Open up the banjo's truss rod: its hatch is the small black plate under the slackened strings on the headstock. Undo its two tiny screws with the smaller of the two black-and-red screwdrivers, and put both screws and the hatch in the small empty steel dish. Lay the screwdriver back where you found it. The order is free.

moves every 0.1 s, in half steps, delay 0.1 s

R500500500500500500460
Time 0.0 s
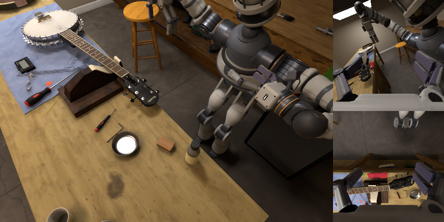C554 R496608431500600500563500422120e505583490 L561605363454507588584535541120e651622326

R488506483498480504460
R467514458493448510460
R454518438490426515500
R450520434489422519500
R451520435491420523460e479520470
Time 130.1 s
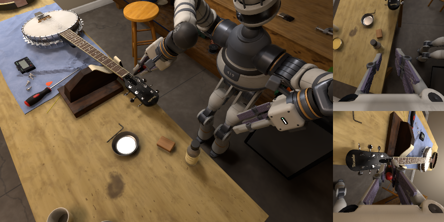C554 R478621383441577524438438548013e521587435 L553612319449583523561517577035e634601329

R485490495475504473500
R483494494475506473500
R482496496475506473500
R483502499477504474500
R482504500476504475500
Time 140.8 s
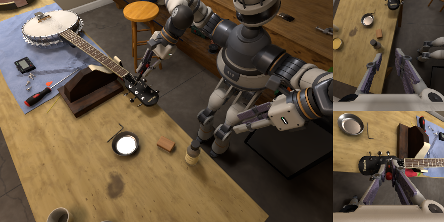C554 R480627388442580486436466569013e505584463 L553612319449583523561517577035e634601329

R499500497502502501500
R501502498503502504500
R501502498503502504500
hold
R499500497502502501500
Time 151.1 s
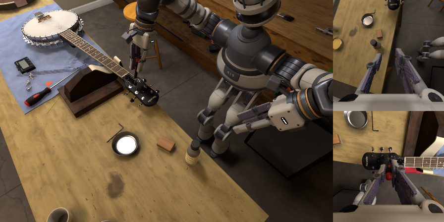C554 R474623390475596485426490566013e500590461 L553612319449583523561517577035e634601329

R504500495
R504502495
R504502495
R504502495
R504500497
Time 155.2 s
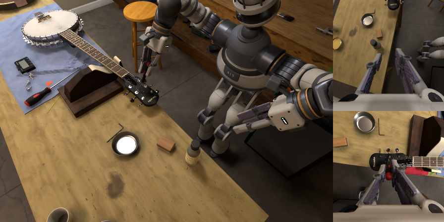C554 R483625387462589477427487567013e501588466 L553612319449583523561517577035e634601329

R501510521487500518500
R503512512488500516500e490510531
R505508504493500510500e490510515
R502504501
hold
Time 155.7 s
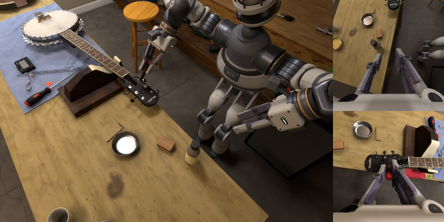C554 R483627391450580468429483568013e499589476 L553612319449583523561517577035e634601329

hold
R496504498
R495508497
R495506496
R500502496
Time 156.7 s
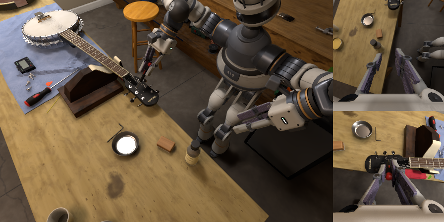C554 R482628390451582470429482568013e499589473 L553612320449583523561517577035e634601329

R488490483520506481500
R491492487516504485500
R496496489513504491500
R497496492510504494500
R496498494510504494500
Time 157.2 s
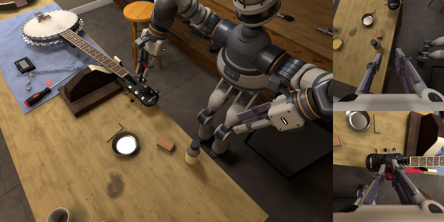C554 R480625386464592487429482568013e503588459 L553612319449583523561517577035e634601329

R499500497
R503500499
R504500502
hold
R502500501
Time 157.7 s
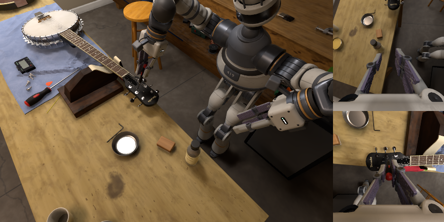C554 R480625385466594492430481569013e504588455 L553612319449583523561517577035e634601329

hold
hold
R498500499501500498500
hold
hold
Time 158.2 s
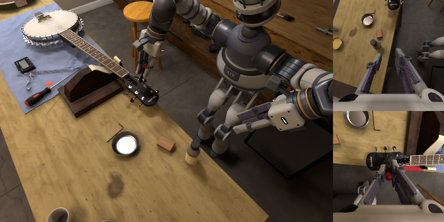C554 R480625385467594492430481569013e504589455 L553612319449583523561517577035e634601329

hold
R503500499
R504500500
R504500502
R503500504
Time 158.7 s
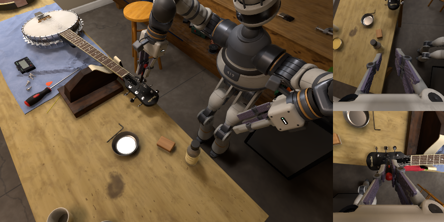C554 R481625385467594492430481569013e504588454 L553612319449583523561517577035e634601329

R503500504
R505500503
R505500503
hold
hold
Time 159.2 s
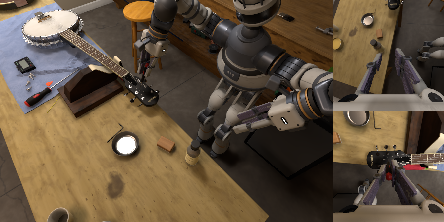C554 R482625386467594492430481569013e504588455 L553612319449583523561517577035e634601329

hold
R501496498
R500494496
R497496492
R494502488
R495506491
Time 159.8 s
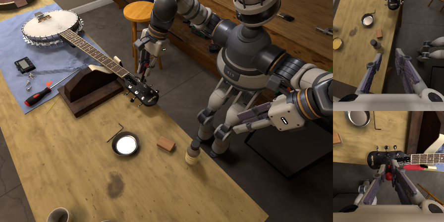C554 R481624385468594492430481569013e505588454 L553612319449583523561517577035e634601329

R497506496
R500504500
R503502504
R505500504
hold
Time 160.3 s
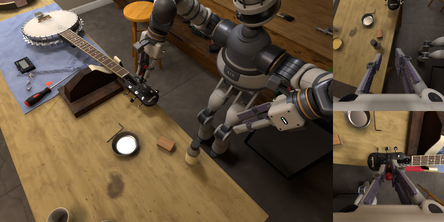C554 R481625384467594492430481569013e505588454 L553612319449583523561517577035e634601329

R503500504e494506504
R503500504
hold
R502500501
hold
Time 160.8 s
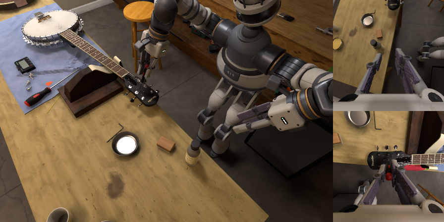C554 R482625385467594492430481569013e504589454 L553612319449583523561517577035e634600329

hold
R500496500
R497490501
R482486518497498492500
R467484533496498485500
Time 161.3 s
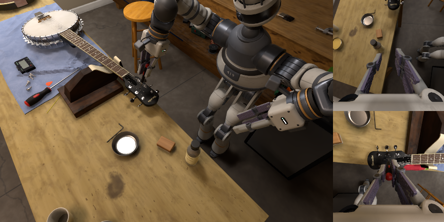C554 R482624385467594492430481569013e504589454 L553612319449583523561517577035e634601329

R466490535497498488500
R477498525
R492502512
R497500505
hold
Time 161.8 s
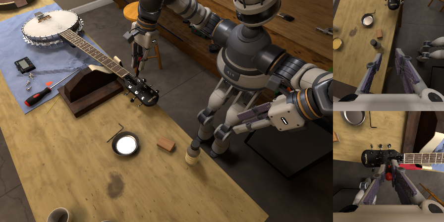C554 R476623391475596490427488568013e501590460 L553612319449583523561517577035e634601329

hold
hold
R501502498
R498504499
R498506499
hold
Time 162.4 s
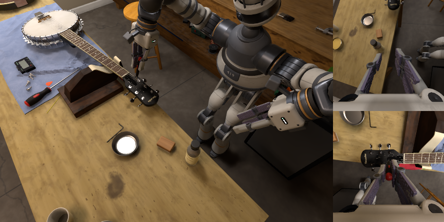C554 R475623392474596490428488568013e501590460 L553612319449583523561517577035e634600329

hold
R499500497
R497500496
R495500496
R495500496
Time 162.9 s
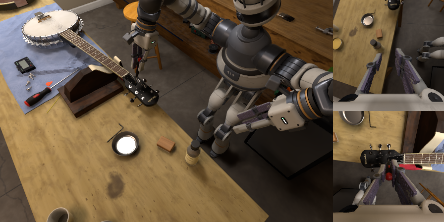C554 R475623391475596491428488568013e501590460 L553612319449583523561517577035e634600329

R496500494
R496500494
hold
hold
hold
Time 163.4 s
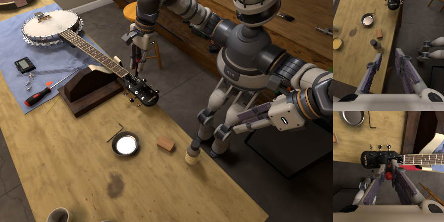C554 R474623390475596491428487568013e502590458 L553612319449583523561517577035e634600329

R500500500
R499500502496506500500
R499500502488540497500
R496500503479576492500e501498503
R499500502475594492500
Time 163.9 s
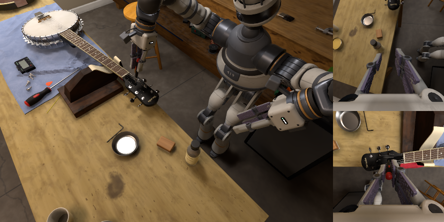C554 R474623391475596490442493581013e501590459 L553612319449583523561517577035e634601329

R500500504473598492500
R500498504473598492500
R500500504474598490500e502496505
R501500503474598490500
R500502504474592490500
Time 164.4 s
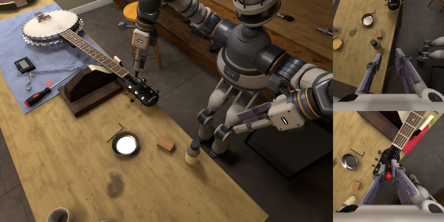C554 R474623392474596490518515597013e503588460 L553612319449583523561517577035e634601329

R500500504484558492500
hold
hold
R501502498500500500500
hold
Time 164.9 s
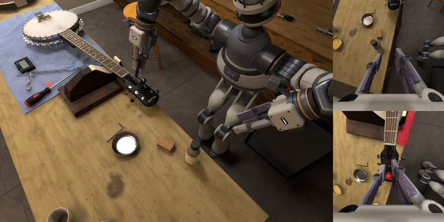C554 R474623392474596490558524578013e503587461 L553612319449583523561517577035e634601329

R500500500
hold
R500498500
hold
R499498497
hold
R497500496
R497500496
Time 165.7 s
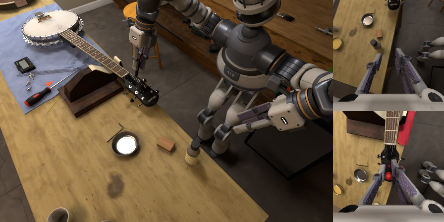C554 R474623392475596490559524578013e504587461 L553612319449583523561517577035e634601329

R495500496
R496500494
hold
hold
hold
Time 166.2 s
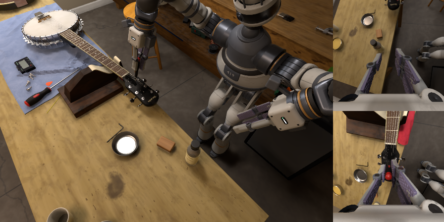C554 R474623391475596491559522578013e504587459 L553612319449583523561517577035e634601329

R501498503
R506496510496500505500
R515500516489500513500
R519504520483498521500
R523510522479498525500e489500574
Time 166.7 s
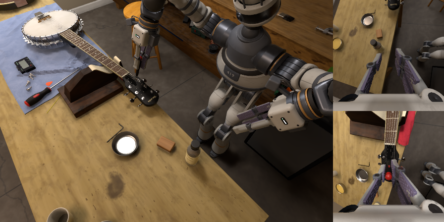C554 R475623393470595487557528577013e504585465 L553612319449583523561517577035e634601329

R524512520479496525500e481514567
R522514519479496525500e480520557
R519512516482498523500e483520545
R513510511489498515500
hold
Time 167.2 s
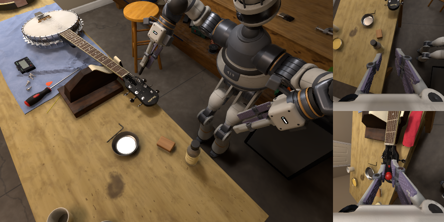C554 R481626398449580469545556570013e500588482 L553611319449583523561517577035e634600329

hold
hold
R499502497
R497502496e492510494
R498502495e488514492
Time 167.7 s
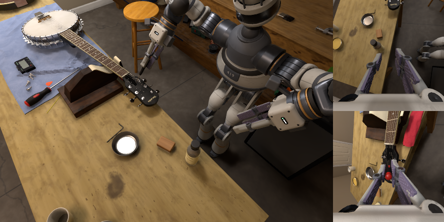C554 R481627398448579467544558569013e499589483 L553612319449583523561517577035e634601329

R497502496e490512493
R497502496
R496504498
R496504498
R497502496
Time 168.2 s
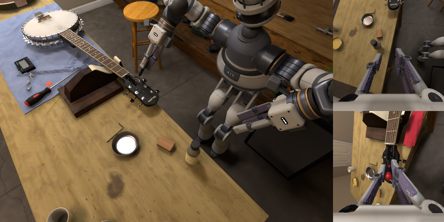C554 R481627397448579467544558569013e497591482 L553612319449583523561517577035e634601329

hold
R496502494
R495502493
hold
hold
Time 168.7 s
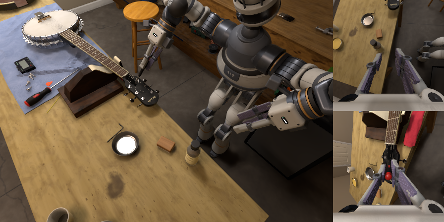C554 R480627397448579468544557570013e498591481 L553612320449583523561517577035e634601329

R495502496
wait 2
R495500496
hold
R497498496
hold
R499498497
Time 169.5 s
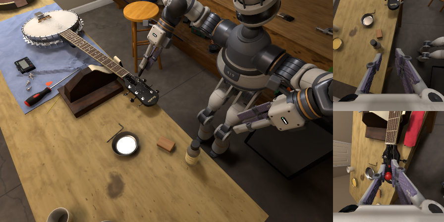C554 R480627396448580468544556570013e498591480 L553612319449583523561517577035e634601329

hold
R500496500
hold
R500498500
hold
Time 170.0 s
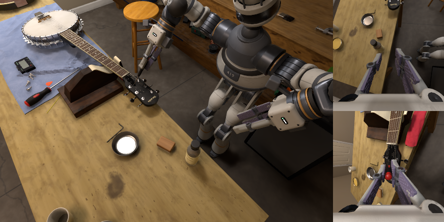C554 R480626396448579467544558569013e498591481 L553612319449583523561517577035e634601329

hold
hold
R495496496521474503500
R491490491541446506500
R489488490548432507500e495506473
R488490492545430508500
